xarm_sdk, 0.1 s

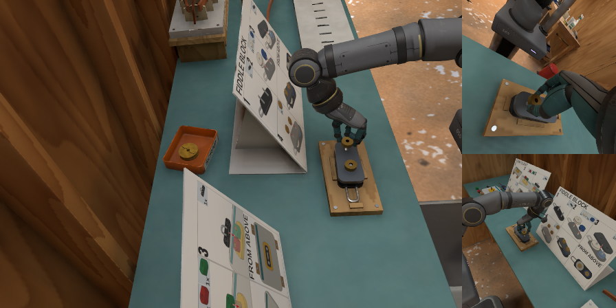R 492 51 76, 0 0 -100, -89 46 0, 12, tips 13 22 104, 13 56 105, 5 37 53. Base. Camera 677 622 724, 10 -65 -76, -99 -2 -12
arm.set_servo_cartesian([492.2, 51.3, 75.7, 180.0, 0.1, -117.2])
arm.set_gripper_position(125)
arm.move_thumb(12.7, 22.1, 104.2)
arm.move_index(13.5, 55.7, 105.4)
arm.move_middle(5.5, 37.5, 53.4)
base.move(0.0, 0.0, 0.0)

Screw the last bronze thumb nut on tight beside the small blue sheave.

arm.set_servo_cartesian([492.0, 50.9, 69.2, 180.0, 0.1, -117.2])
arm.set_gripper_position(0)
arm.move_thumb(13.7, 34.5, 101.2)
arm.move_index(14.9, 43.5, 102.1)
arm.move_middle(5.5, 37.5, 53.3)
base.move(-0.2, -0.2, 0.0)
